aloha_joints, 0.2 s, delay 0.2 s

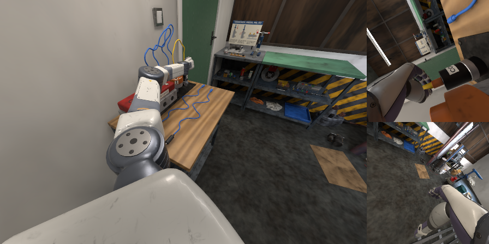R joints 76 34 -61 109 51 -98 61, 572 -121 138, 0 1 -100, 100 0 0, 96, tips 15 -12 123, 21 106 124, 4 106 125, -13 107 122, -28 104 102. L joints 93 76 -110 40 16 -16 11, 514 937 161, -2 97 -25, -100 -3 -5, 10, tips 10 -36 123, 20 -62 125, 1 -62 126, -14 -58 122, -31 -58 110. Torso joints 566. Base. Head 64 43. Camera 83 68 483, 32 66 -68, 90 -44 0
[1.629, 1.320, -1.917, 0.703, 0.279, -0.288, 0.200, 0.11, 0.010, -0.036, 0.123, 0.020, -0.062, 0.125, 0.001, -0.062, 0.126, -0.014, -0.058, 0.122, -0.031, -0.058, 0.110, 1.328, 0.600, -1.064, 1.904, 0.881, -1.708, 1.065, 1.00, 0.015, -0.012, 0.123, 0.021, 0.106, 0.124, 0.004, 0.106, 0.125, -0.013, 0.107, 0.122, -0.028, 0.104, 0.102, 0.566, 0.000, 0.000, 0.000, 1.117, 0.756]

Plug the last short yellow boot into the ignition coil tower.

[1.727, 1.312, -2.010, 0.729, 0.438, -0.348, -0.078, 0.00, 0.023, -0.081, 0.095, 0.019, -0.034, 0.112, 0.004, -0.045, 0.118, -0.012, -0.049, 0.119, -0.027, -0.055, 0.109, 1.331, 0.598, -1.063, 1.901, 0.883, -1.710, 1.064, 1.00, 0.015, -0.012, 0.123, 0.021, 0.106, 0.124, 0.004, 0.106, 0.125, -0.013, 0.107, 0.122, -0.028, 0.104, 0.102, 0.565, 0.000, 0.000, 0.000, 1.117, 0.756]
